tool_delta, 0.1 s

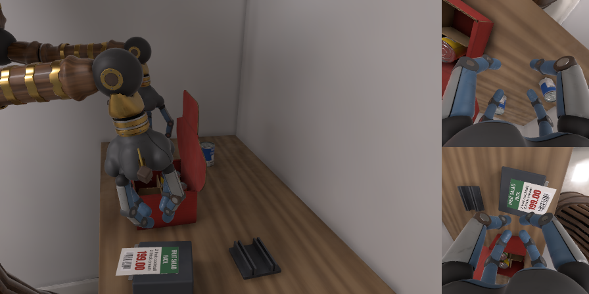R -109 380 580, 20 98 7, -88 14 46, 32, tips 0 -26 179, 25 0 179, 0 25 178, -26 0 179. L -222 402 1046, 7 100 3, -100 7 -6, 90, tips 0 55 179, 55 0 179, 0 -55 179, -54 0 179. Base. Camera 532, 2 37 93, 100 -6 0

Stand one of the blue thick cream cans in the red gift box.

R500500500t500500499i500500500m500500500r500500499 L450519497499501481501t500500500i500500500m500500500r499500500 B500500500
